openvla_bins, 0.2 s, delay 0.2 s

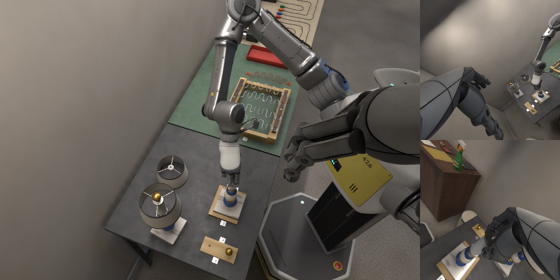R 81 125 981, 3 58 81, -5 81 -58, 27, tips 15 28 134, 26 72 135, 7 71 135, -11 46 60. L 151 37 277, 1 58 81, 89 37 -28, 104, tips 9 10 133, 25 -112 135, 6 -113 135, -11 -113 131. Base. Camera 1915, -1 -58 -82

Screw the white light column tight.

128 129 128 128 107 98 76 128 127 128 128 128 128 128 128 128 128 128 128 128 128 128 128 128 128 255 128 128 128 128 128 128 128 128 128 128 128 128 128 128 128
